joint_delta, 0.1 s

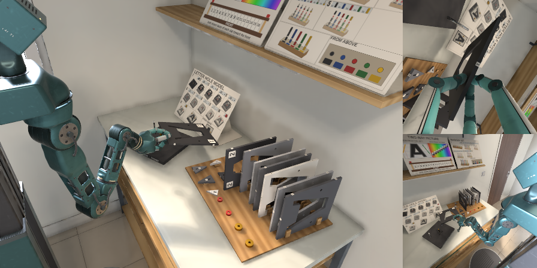R joints -31 2 141 -10 -104 10, 487 177 1020, 95 26 -16, 16 3 99, 1, tips 0 -15 152, 5 3 152, -5 3 148. Torso joints 644. Base. Camera 92 -793 1713, 42 72 -55, 87 -50 1

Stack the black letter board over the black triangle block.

R512490492556540447531t499533477i478480480m530476461 B500500500
